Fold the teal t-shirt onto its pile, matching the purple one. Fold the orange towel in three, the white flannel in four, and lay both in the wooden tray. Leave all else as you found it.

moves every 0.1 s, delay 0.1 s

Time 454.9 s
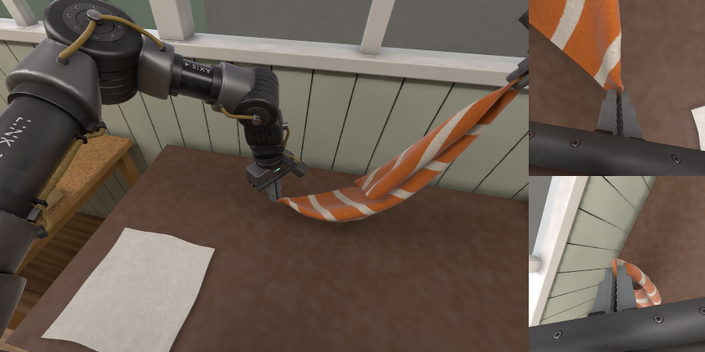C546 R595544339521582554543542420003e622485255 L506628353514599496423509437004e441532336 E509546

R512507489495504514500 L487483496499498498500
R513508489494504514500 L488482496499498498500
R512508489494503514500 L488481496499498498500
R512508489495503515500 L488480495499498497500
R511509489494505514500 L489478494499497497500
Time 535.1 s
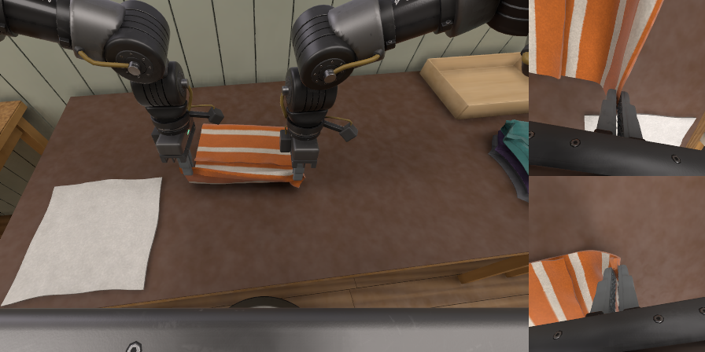C556 R520623331501599486501486401006e572524331 L456623334500599486501486401004e406524324 E500556

B544500500
B552500500
B552500501
B548500501
B538500500
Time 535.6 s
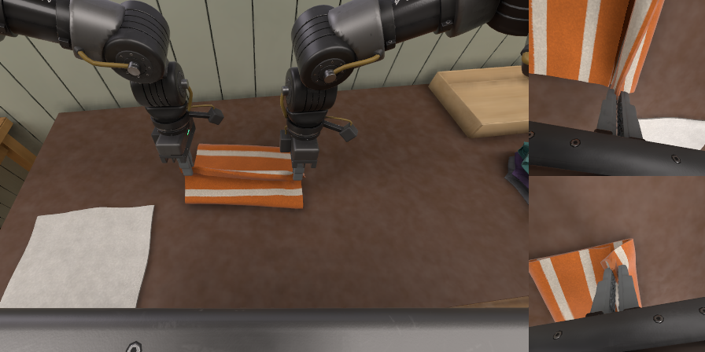C556 R520623330501599485501485401006e572524330 L456623333500599485501485401004e406524323 E500556

B524500500
hold
hold
hold
hold
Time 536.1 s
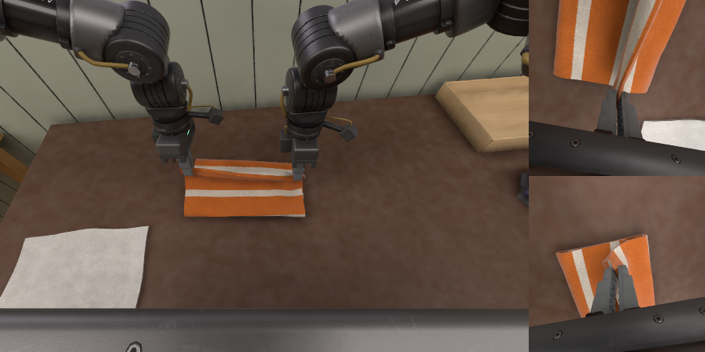C556 R520623331501599486501486401006e572524329 L456623333500599486501486401004e406524322 E500556

hold
hold
hold
hold
hold
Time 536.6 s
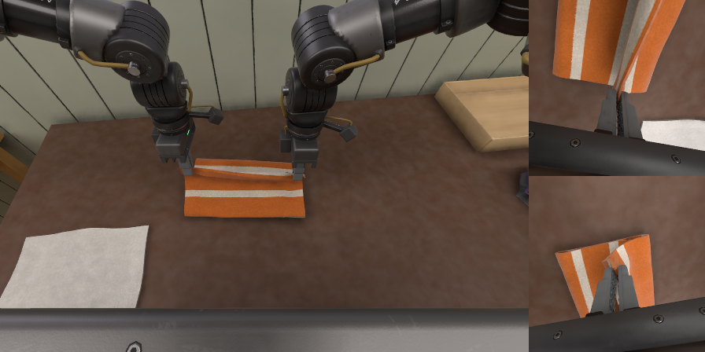C556 R520623331501599486501486401006e572524328 L456623333500599486501486401004e406524322 E500556

R500502504498500500500 L500502505497500500500
R501505509495500500500 L501505510495500500500
R501508514492500500500 L501508514492500500500
R501510516491500500500 L501510516491500500500
R501512516491500500500 L501512516490500500500
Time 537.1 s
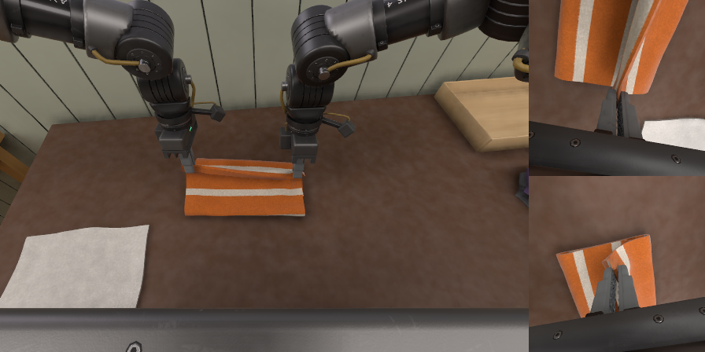C556 R520625335501598478502478402006e570528330 L456625337500598478501478402004e410527324 E500556

R501514516491500500500 L501513516491500500500
R501514515491501500500 L500515514492500500500
R500515514492500500500 L500516513493500500500
R501515512494500500500 L500515511493500501500
R501514510495500500500 L501514510494500500500
